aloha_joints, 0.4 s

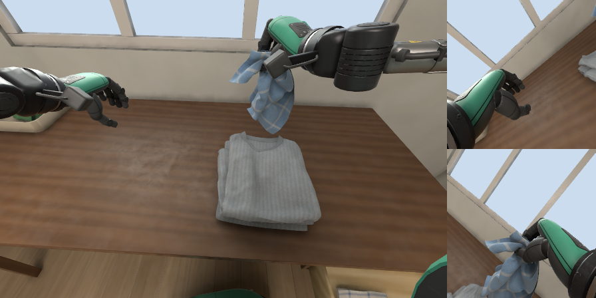R joints -33 115 44 134 23 -46 94, 526 -158 1195, 65 14 -74, 73 15 67, 0, tips 16 35 124, 21 51 126, 4 50 126, -13 47 122, -27 49 109. L joints 35 51 -18 127 45 -73 26, 511 186 1095, 33 -10 -94, -89 30 -34, 39, tips 15 -20 124, 21 -74 125, 4 -74 125, -12 -75 122, -28 -76 109. Torso joints 297. Base. Head -8 42. Camera 114 -12 1354, 68 -10 -72, -14 -99 1
[0.617, 0.886, -0.320, 2.220, 0.787, -1.267, 0.452, 0.41, 0.015, -0.020, 0.124, 0.021, -0.074, 0.125, 0.004, -0.074, 0.125, -0.012, -0.075, 0.122, -0.028, -0.076, 0.109, -0.572, 2.001, 0.774, 2.337, 0.402, -0.800, 1.632, 0.00, 0.016, 0.035, 0.124, 0.021, 0.051, 0.126, 0.004, 0.050, 0.126, -0.013, 0.047, 0.122, -0.027, 0.049, 0.109, 0.297, 0.000, 0.000, 0.000, -0.140, 0.734]

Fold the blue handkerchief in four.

[0.618, 0.885, -0.321, 2.220, 0.786, -1.268, 0.452, 0.41, 0.015, -0.020, 0.124, 0.021, -0.075, 0.126, 0.004, -0.074, 0.125, -0.012, -0.075, 0.122, -0.028, -0.075, 0.109, -0.637, 2.109, 0.848, 2.417, 0.290, -0.932, 1.791, 0.00, 0.017, 0.053, 0.118, 0.020, 0.039, 0.121, 0.004, 0.044, 0.123, -0.013, 0.048, 0.122, -0.027, 0.050, 0.109, 0.297, 0.000, 0.000, 0.000, -0.140, 0.734]
